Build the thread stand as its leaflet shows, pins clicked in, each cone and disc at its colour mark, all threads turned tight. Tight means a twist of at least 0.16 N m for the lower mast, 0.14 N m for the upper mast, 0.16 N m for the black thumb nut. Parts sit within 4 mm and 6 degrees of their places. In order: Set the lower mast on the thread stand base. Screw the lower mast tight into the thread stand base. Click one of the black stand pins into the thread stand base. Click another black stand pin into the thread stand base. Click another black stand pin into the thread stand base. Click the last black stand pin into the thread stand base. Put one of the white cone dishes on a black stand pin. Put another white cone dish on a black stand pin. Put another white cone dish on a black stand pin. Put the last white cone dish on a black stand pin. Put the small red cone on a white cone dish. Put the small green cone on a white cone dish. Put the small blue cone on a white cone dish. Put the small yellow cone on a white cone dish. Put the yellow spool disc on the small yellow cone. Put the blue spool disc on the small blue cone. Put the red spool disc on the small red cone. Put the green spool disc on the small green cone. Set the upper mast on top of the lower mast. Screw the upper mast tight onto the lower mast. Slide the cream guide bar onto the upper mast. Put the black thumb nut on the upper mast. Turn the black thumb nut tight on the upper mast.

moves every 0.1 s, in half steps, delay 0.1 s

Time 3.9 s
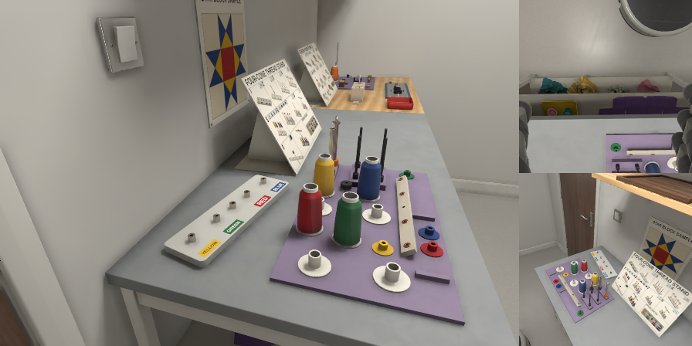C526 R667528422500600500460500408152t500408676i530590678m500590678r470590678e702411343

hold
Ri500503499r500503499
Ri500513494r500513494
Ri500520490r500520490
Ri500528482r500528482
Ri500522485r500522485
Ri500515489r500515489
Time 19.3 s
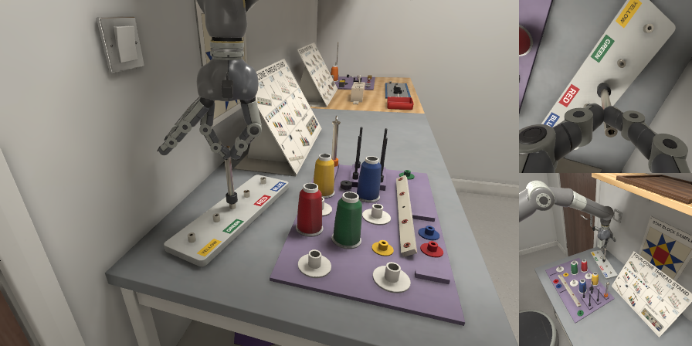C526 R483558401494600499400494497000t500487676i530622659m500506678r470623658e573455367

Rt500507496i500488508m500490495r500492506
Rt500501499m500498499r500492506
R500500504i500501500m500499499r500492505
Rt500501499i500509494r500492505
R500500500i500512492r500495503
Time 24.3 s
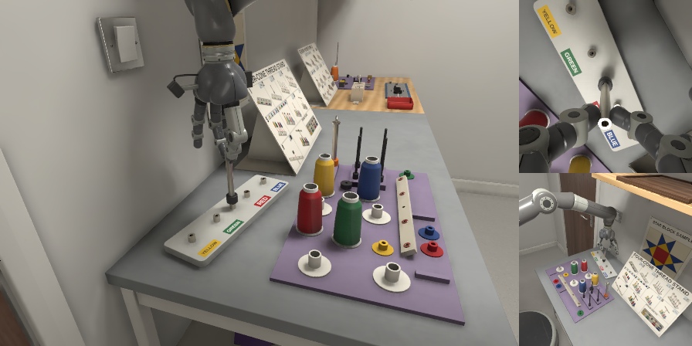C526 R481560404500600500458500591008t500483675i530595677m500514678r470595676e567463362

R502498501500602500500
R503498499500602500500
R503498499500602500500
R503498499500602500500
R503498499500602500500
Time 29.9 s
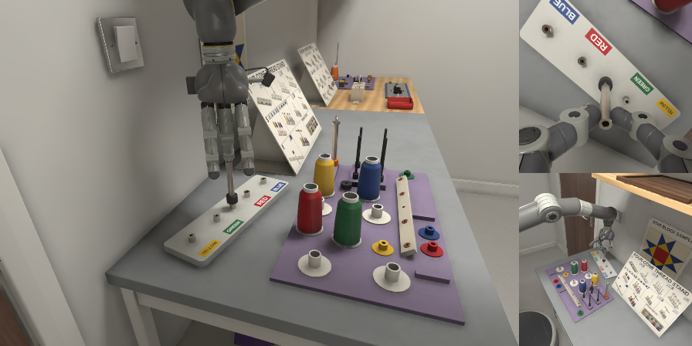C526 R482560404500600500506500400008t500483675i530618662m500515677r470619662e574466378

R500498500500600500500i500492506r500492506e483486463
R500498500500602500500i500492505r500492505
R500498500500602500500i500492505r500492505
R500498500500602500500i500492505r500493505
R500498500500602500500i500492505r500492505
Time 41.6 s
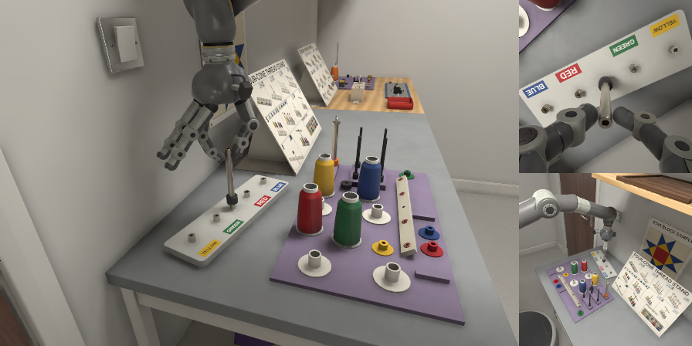C526 R481560404500600500418500443015t500480676i530624657m500518678r470624657e571464372

R500500500500400500500e509508521
R500500500500402500500
R500500500500404500500e511512526
R500500500500404500500e516520539
R500500500500434500500
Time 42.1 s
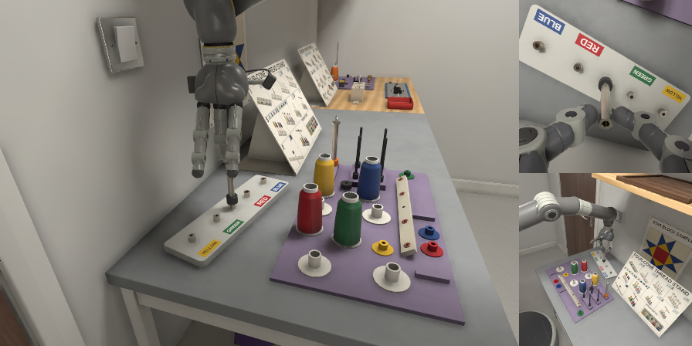C526 R482560404500600500500500400015t500480676i530624657m500518678r470624657e573466377

R499500502500474500500e505510513
hold
hold
hold
hold
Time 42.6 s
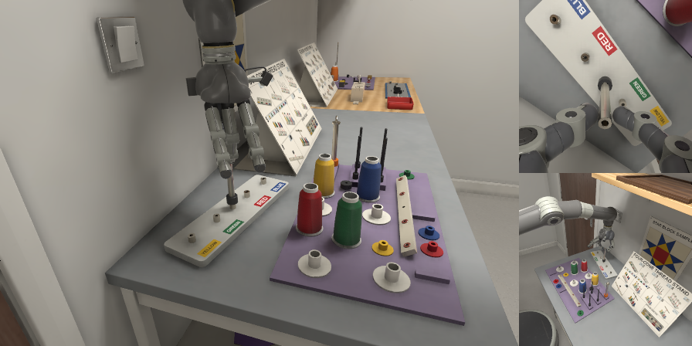C526 R482560404500600500530500405015t500480676i530624657m500518678r470624657e575468381

Rt500505500m500494500
hold
R500500500500502500500t500505500m500494500
Rt500503499m500495498
R500500500500502500500t500508496i500494505m500486493r500497503
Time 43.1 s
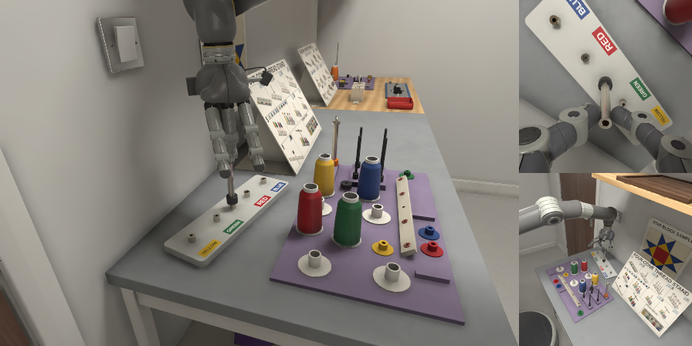C526 R482560404500600500529500404010t500482677i530624657m500516679r470624657e575468381

R500500500500508500500t500513494i500493506m500479490r500493506
R500500500500542500500t500514493i500492506m500478489r500491508
R500500500500580500500t500514494i500492506m500477490r500492506
R500500500500600500500i500492506r500492506e489486474
R500498500500606500500i500492505r500493505e482478455
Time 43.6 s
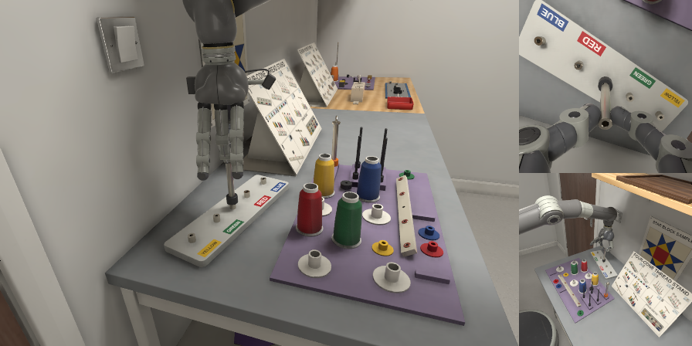C526 R482561404500600500487500401008t500483675i530615664m500514678r470613666e574468380

R500498500500604500500i500492505
R500498500500602500500i500492505
R502498501500602500500i500492505m500478490r500501499
R502498501500602500500i500492505
R502498501500602500500i500491504
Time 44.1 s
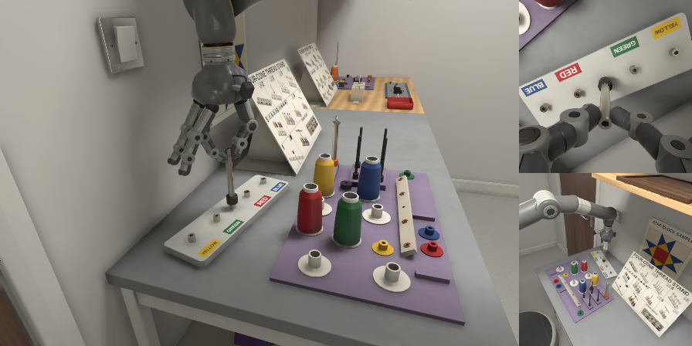C526 R481561404500600500410500457007t500483675i530603672m500514678r470605672e571464373

R502498501500602500500
R502498501501602498500
R502498501501602498500
R502498501500602500500
R502498501500602500500
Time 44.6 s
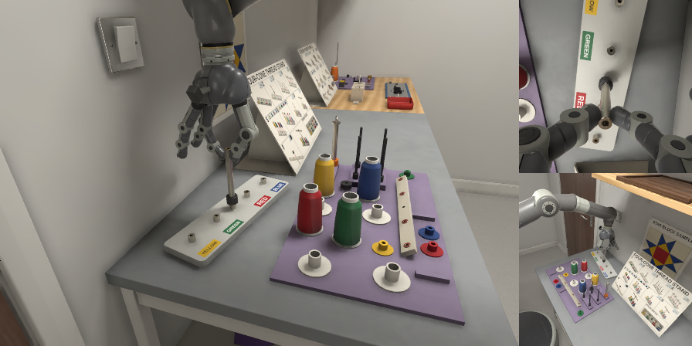C526 R481561404500600500415500552007t500483675i530595676m500514678r470603673e569464368

R502498501500602500500
R502498501500602500500
R502498501500602500500
R502498501500602500500
R503498499500602500500
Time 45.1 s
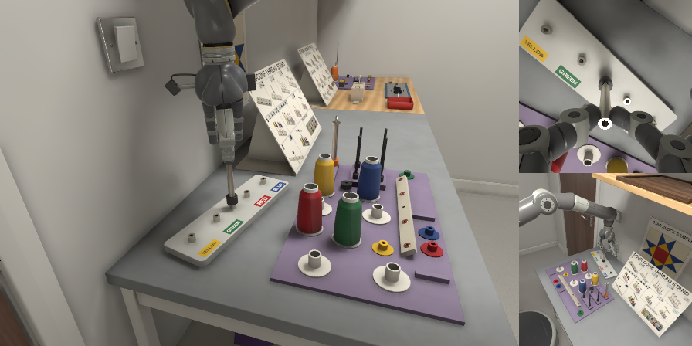C526 R481561405500600500496500600007t500483675i530595676m500514678r470603673e567464364

R503498499500602500500
R503498499500602500500
R503498499501602498500
R503498499501602498500
R503498499500602500500
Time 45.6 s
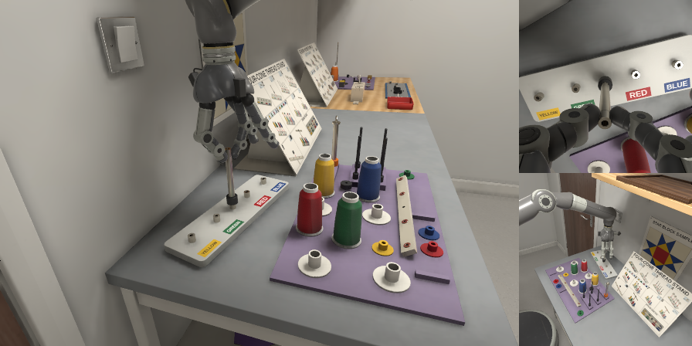C526 R482561405500600500582500558007t500483676i530595676m500514678r470603674e565464358

R503498499500596500500
R500498500500562500500
hold
hold
hold
